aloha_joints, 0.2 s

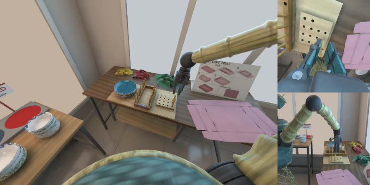R joints 163 43 5 124 -58 -54 65, 572 -385 159, 0 0 -100, -52 -86 0, 22. Torso joints 557. Base. Head -11 43. Camera 131 -16 611, 72 -14 -68, -19 -98 0
[2.837, 0.754, 0.092, 2.169, -1.004, -0.940, 1.127, 0.19, 0.557, 0.000, 0.000, 0.000, -0.190, 0.751]

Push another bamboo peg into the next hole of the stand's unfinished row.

[2.797, 0.754, 0.079, 2.180, -1.040, -0.894, 1.148, 0.19, 0.557, 0.000, 0.000, 0.000, -0.190, 0.751]
